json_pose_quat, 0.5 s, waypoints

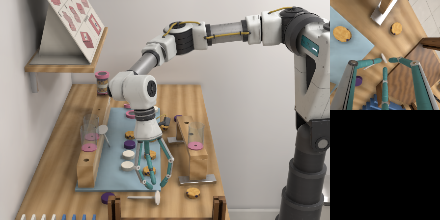R 532 92 69, -12 21 -97, -11 97 23, 26, tips 0 -20 200, 17 10 200, -16 10 199. Base. Camera 684 1235 868, -14 -89 -43, -99 15 1
{"arm": {"position": [0.532, 0.092, 0.069], "rotation": [0.052, 0.059, -0.991, -0.111], "gripper": 0.026, "thumb": [0.000, -0.020, 0.200], "index": [0.017, 0.010, 0.200], "middle": [-0.016, 0.010, 0.199]}, "base": [0.000, 0.000, 0.000]}

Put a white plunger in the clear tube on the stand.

{"arm": {"position": [0.532, 0.092, 0.037], "thumb": [0.000, -0.020, 0.199], "middle": [-0.017, 0.010, 0.199]}}
